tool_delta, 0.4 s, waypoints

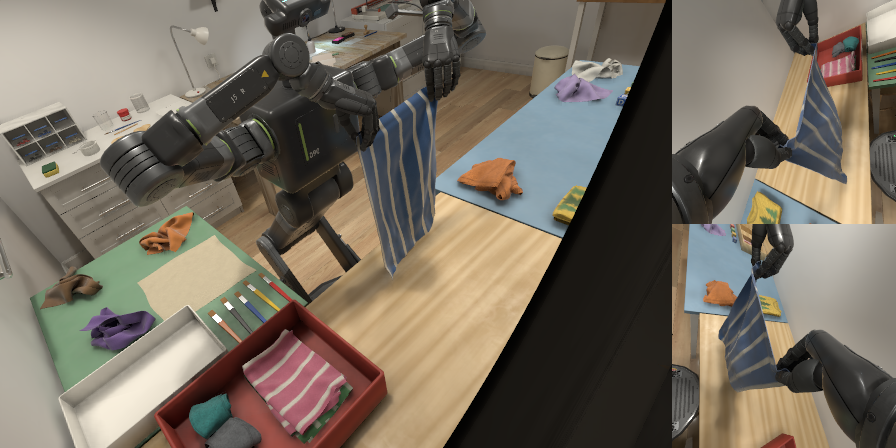R -14 389 721, 3 100 0, 100 -3 9, 0, tips 14 42 125, 21 51 126, 4 50 126, -13 47 122, -27 49 109. L 163 388 884, -1 100 -4, 15 4 99, 0, tips 13 -42 125, 19 -52 126, 4 -50 126, -12 -47 122, -27 -49 109. Base. Camera 1619, -11 64 76, 99 17 0

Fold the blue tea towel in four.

R499501502500500500500t504521491i498486494m501493497r500500500l500500500 L499500502499500500501t504477490i501516494m501509495r500500500l500500500 B500500500
